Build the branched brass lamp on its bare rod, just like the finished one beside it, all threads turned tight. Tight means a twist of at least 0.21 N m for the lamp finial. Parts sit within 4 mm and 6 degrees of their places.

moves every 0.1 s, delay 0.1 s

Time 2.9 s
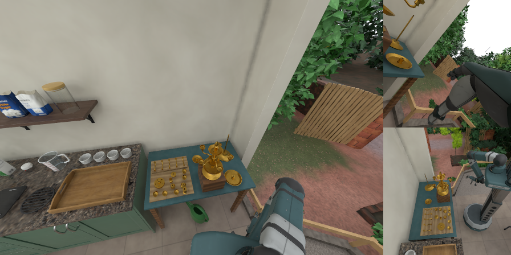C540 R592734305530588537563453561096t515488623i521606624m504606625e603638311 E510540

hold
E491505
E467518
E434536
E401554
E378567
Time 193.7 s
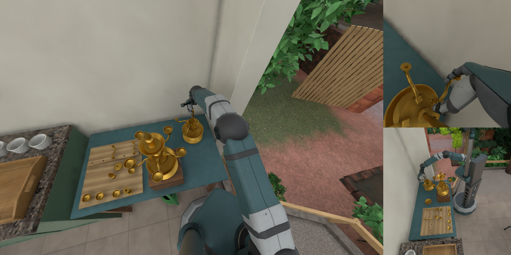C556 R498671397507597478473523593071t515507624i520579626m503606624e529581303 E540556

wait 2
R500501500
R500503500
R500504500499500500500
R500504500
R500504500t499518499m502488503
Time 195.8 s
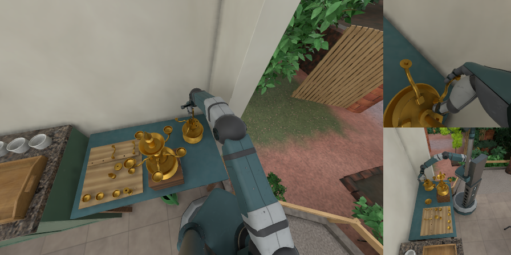C556 R498676397507597477473524593077t515505624i521584626m505611624e529584304 E540556

R501500499t500493499i501510499m500510496
Ri501510499m500506498
Rt500496499i500510498m500503499
Rt500498500i500510498m500500501
Rt500501499i500510497
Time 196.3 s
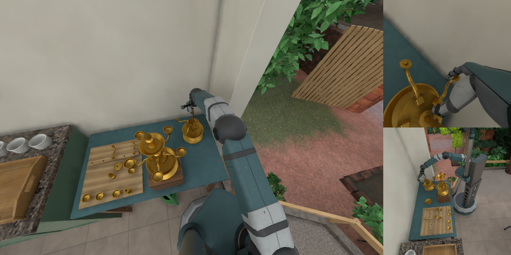C556 R498675397507597478473524593091t515503624i522597625m505622621e529584304 E540556

Rt500501500i501509498
Ri501506498
R500500500t500502500i500504499
Rt499501499i500504498
Rt500499500i500503499
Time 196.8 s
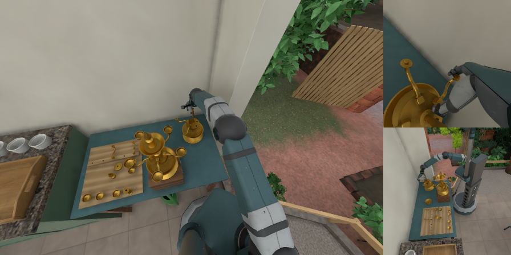C556 R498676397507597477473524593096t515505624i522610622m505621622e529584304 E540556

Ri500503499
Ri500501500
Rt500501500i500502499
Ri500502499
R500498500
R500494500t500499500i500501500
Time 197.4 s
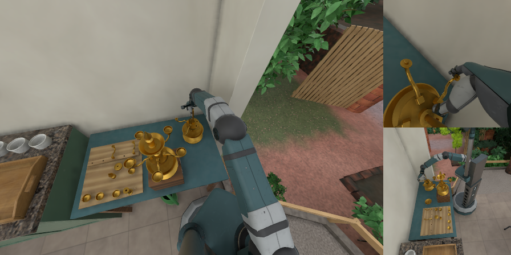C556 R498675397507597477473524593096t515505624i522615620m505621622e529584304 E540556

R499492502
R498492505i500501499
R498496507i500503499
R498502508
R499506506i500500501
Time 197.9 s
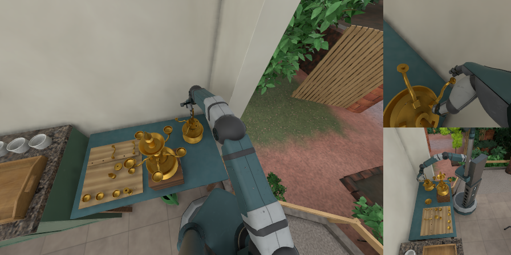C556 R498673399507597477473524593096t515504624i522618618m505621622e529585305 E540556

R500506502i501500500
R500504500i501500500
Rt500500501i500502499m499500501
R500500500t500501501
R501497501t500502501
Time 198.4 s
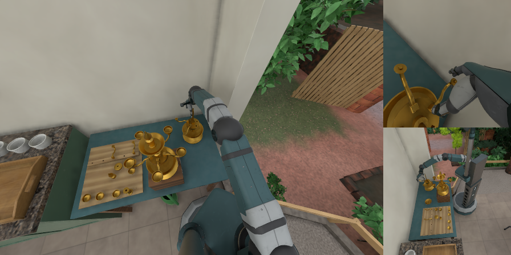C556 R497675401507597477473524593096t515503624i523618619m504622622e528589306 E540556

R504496504t501503501
R509497509501501500500t501503501
R510503512500502500500t500501500
R508509512500502500500t500499499
R503512509
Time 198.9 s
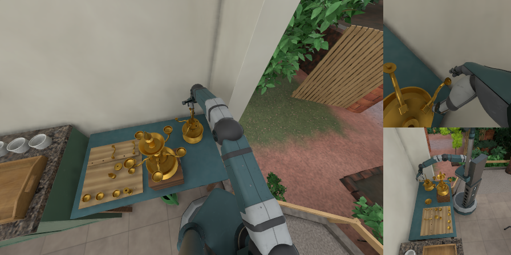C556 R501675405507597477475524594096t515506625i523619618m504621623e530595308 E540556

R496512505
R487508501500498500500
R480504497500496500500
R476501492500496500500t501499500
R475500488500496500500t502500500
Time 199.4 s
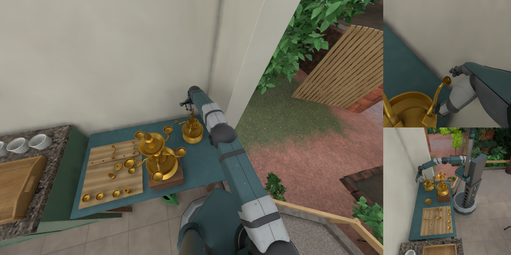C556 R495679405508597477471524593096t514504624i523619618m504621623e528602308 E540556

R479499487500496500500t503501500
R484499487
R490500489500498500500t501500500
R494500492t499499500
R497500495t498499500
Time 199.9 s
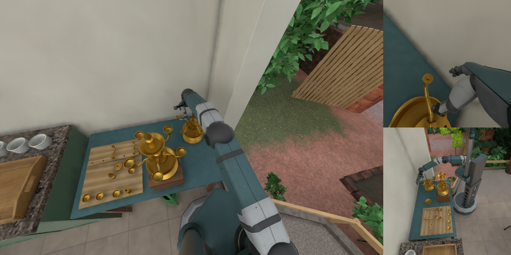C556 R486679399509597478466524591096t516505624i523619618m504621623e523596306 E540556

Rt497499500
hold
Rt499499500
Rt501499500
hold
Rt502500500
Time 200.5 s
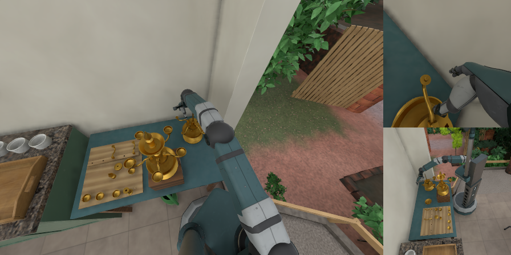C556 R486679399509597478466524591096t514504624i523619618m504621623e523595306 E540556

Rt503499500
Rt504500500
Rt504500500
Rt502500500
R500496500t500500499
R501491501t497501499
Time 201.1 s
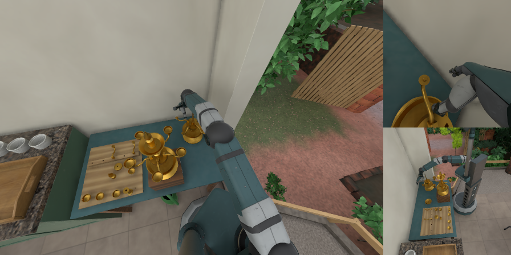C556 R486679398509597478466524591096t518505624i523619618m504621623e523594305 E540556

R501481503
R501472505t498499500
R497462501t499498501
R492455494500500501500
R486448487
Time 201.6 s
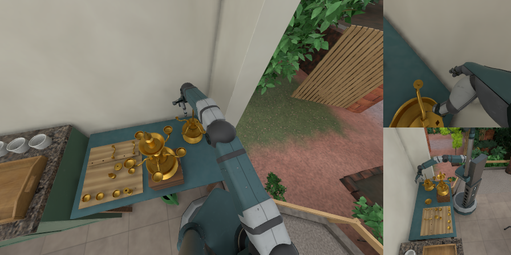C556 R485667400509597478466524591096t515505624i523619618m504621623e523591304 E540556

R483445482500499501500
R482445480500498501500
R481445479500498501500
R480446479499498501500
R481447479499498501500
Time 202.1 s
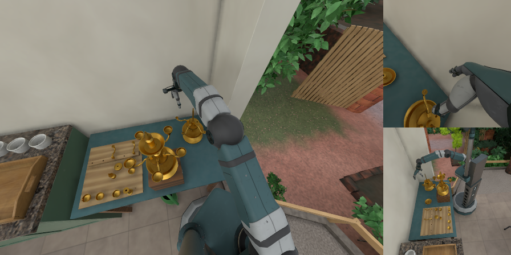C556 R476638391507597479464522591096t515504624i523619618m504621623e521572296 E540556

R483453482
R486460485500499501500
R489472489
R493482492499499500500
R496491496
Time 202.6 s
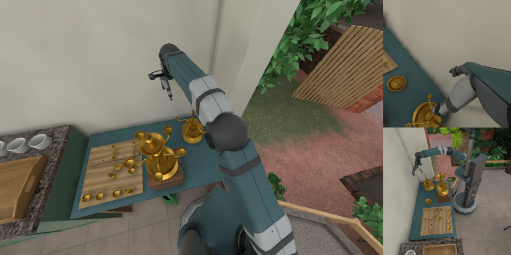C556 R468614382506597479461522589096t515504624i523619618m504621623e519565290 E540556

hold
hold
hold
B498500497
B492500490
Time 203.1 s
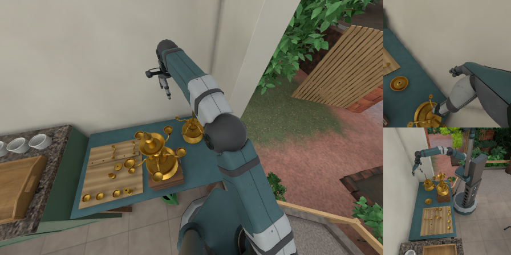C556 R467613381506597478461523589096t515504624i523619618m504621623e519565290 E540556

R500499499 B483500479
R500499499 B475501469
R501499499 B467501459
B460502452
B454502443
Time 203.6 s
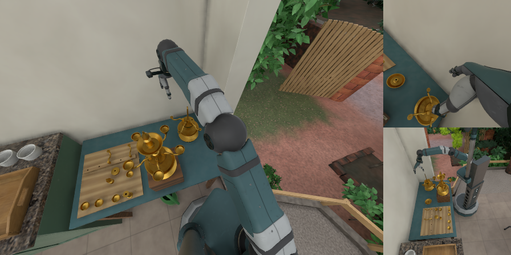C556 R467613381506597478461523589096t515504624i523619618m504621623e519565289 E540556

R500499499 B449503437
B444504431
B441504426
B438504424
R500500500 B437505422
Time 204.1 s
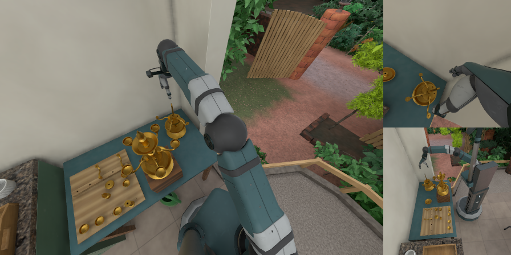C556 R467612381506597478461523589096t515504624i523619618m504621623e519565292 E540556

B436505421
B437505423
B439504426
B442504430
B446504434
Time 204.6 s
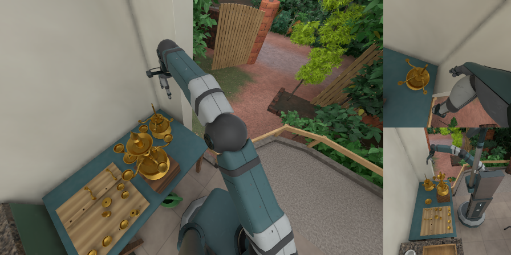C556 R467612381507597478461523589096t515504624i523619618m504621623e519565292 E540556

B451503439
B457503448
R500500500 B464502455
R500500500 B471502465
B478501475
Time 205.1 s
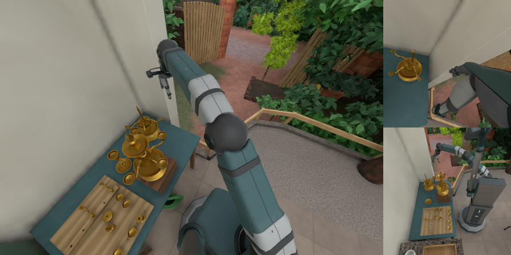C556 R467612381507597478461523589096t515504624i523619618m504621623e519565291 E540556

R500500500 B487501485
R499500500 B495501494
B498501503
B496501514
B493501527
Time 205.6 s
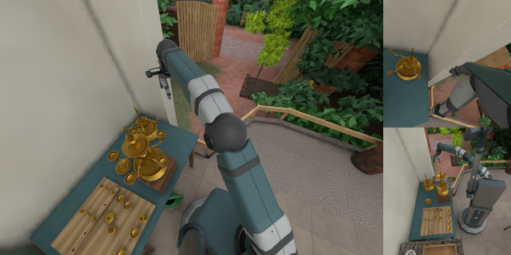C556 R467613381506597478461523589096t515504624i523619618m504621623e519565289 E540556

R497499498 B489501541
R498500499 B486500553
R499500499 B484500563
B483500571
R500499499 B481500577
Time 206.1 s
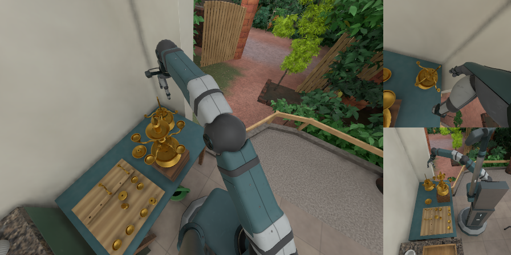C556 R466612381506597478461523589096t515504624i523619618m504621623e521565291 E540556

B480499582
B479499585
R499500499 B480499584
B480499580
B481499576
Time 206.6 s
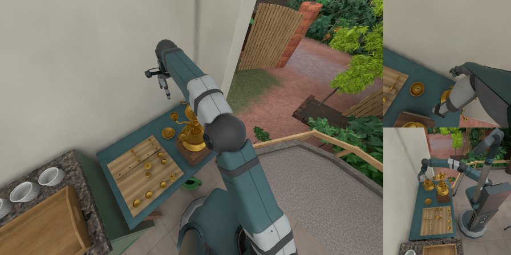C556 R466612381506597478461523589096t515504624i523619618m504621623e521565291 E540556

B483499569
R501499499 B486499560
B488499548
B491500536
R501500500 B494500523
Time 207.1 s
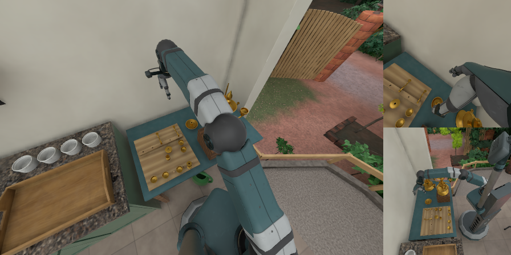C556 R467612381506597478461523589096t515504624i523619618m504621623e519565290 E540556

R501500501 B497500510
R503500502
hold
hold
hold
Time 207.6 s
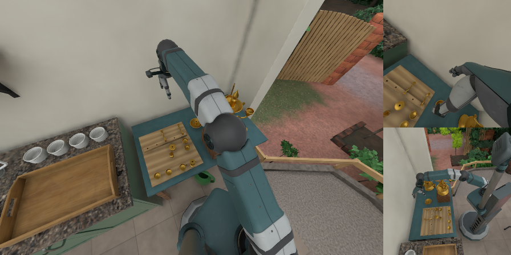C556 R467612381506597478461523589096t515504624i523619618m504621623e519565290 E540556

hold
hold
R499505499
R497513498500499500500
R493524497
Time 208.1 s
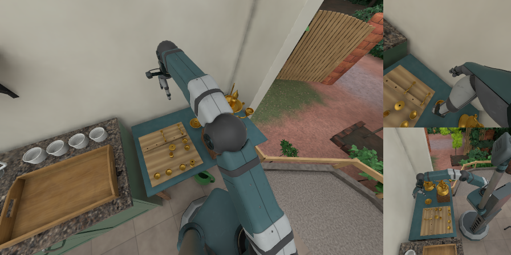C556 R467614381507597478461523589096t515504624i523619618m504621623e519565290 E540556

R490535496500498500500
R487547494500498500500
R484556493500497500500
R483560492500497500500
R483561492501497500500
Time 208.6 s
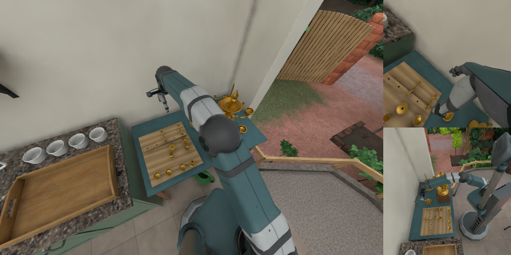C556 R460638378508597478457523587096t515504624i523619618m504621623e516567290 E540556

R484561492501497501500
R484561492
R484561493500498500500
R484561493500497500500
R485560493501497500500
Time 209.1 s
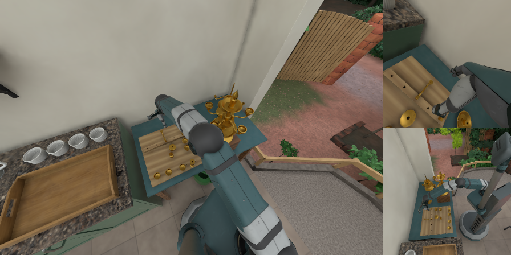C556 R450675374509597478452523585096t515504624i523619618m504621623e507583294 E540556

R486558493
R490552495500498500500
R494543497
R497529499
R499517499
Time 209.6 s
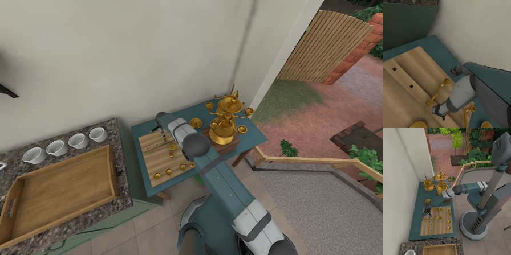C556 R446700372510597479450523583096t515504624i523619618m504621623e503601297 E540556

R500507499
hold
hold
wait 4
R501504499
R501509498
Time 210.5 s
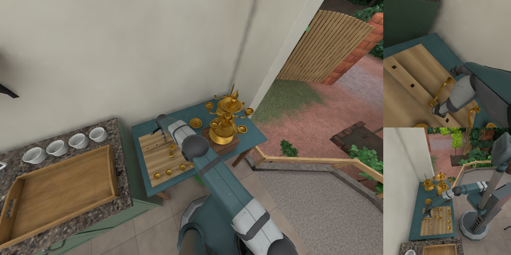C556 R445702372509597479449523583096t515504624i523619618m504621623e503602297 E540556

R501515498
R501518497
R501516497
R501511498
hold
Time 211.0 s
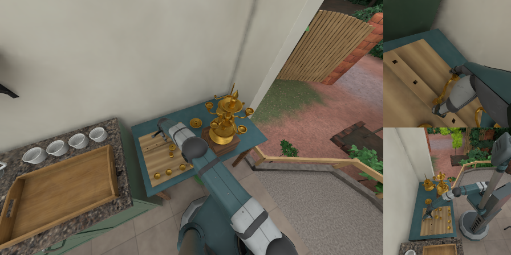C556 R446711370509597479449523583096t515504624i523619618m504621623e502608297 E540556

R500501500
hold
hold
Rt500502500i499483507m500479503
Ri499475507m500473502
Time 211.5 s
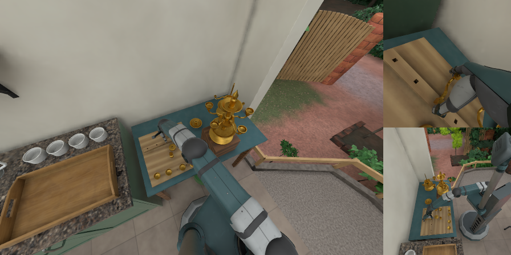C556 R446711370509597479449523583096t515504624i523618618m504621623e502608297 E540556

Rt500502500i499479505m500478501
Rt500498500i499484501m501500501
Ri499487500
Rt500503500i500499500m501494501
Rt501510501i500498501m500488501
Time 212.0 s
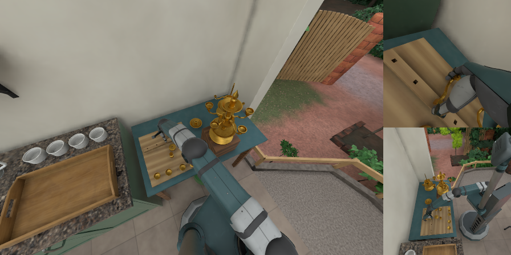C556 R446711371509597479449523583081t515502624i521589625m504607625e502608297 E540556

Rt501517500i500495501m500486501
Rt501518500i499490501m500490501
Rt500519499m501488501
hold
hold
